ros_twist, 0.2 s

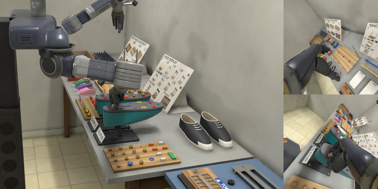R 352 -28 155, 0 5 -100, -1 100 5, 10, tips 18 29 107, 18 65 108, 7 44 74, -10 40 63, -22 39 58. L 539 559 429, -1 0 -100, -34 -94 0, 96, tips 15 12 123, 21 -106 124, 4 -106 125, -13 -107 122, -28 -104 102. Base. Camera -42 -1451 753, 33 88 -33, 94 -33 6

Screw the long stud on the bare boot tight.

right_twist: {linear: {x: -0.006, y: 0.003, z: -0.003}, angular: {x: 0.05, y: 0.01, z: 1.67}}
right_gripper: {position: 0.011}
right_thumb: {thumb_x: 0.000, thumb_y: 0.000, thumb_z: 0.000}
right_index: {index_x: 0.000, index_y: 0.000, index_z: 0.000}
right_middle: {middle_x: 0.000, middle_y: 0.000, middle_z: 0.000}
right_ring: {ring_x: 0.000, ring_y: -0.001, ring_z: 0.006}
right_little: {little_x: -0.002, little_y: -0.001, little_z: 0.009}
left_twist: {linear: {x: 0.000, y: -0.002, z: 0.001}, angular: {x: 0.00, y: 0.00, z: 0.00}}
left_gripper: {position: 0.096}
left_thumb: {thumb_x: 0.000, thumb_y: 0.000, thumb_z: 0.000}
left_index: {index_x: 0.000, index_y: 0.000, index_z: 0.000}
left_middle: {middle_x: 0.000, middle_y: 0.000, middle_z: 0.000}
left_ring: {ring_x: 0.000, ring_y: 0.000, ring_z: 0.000}
left_little: {little_x: 0.000, little_y: 0.000, little_z: 0.000}
cmd_vel: {linear: {x: 0.000, y: 0.000}, angular: {z: 0.00}}
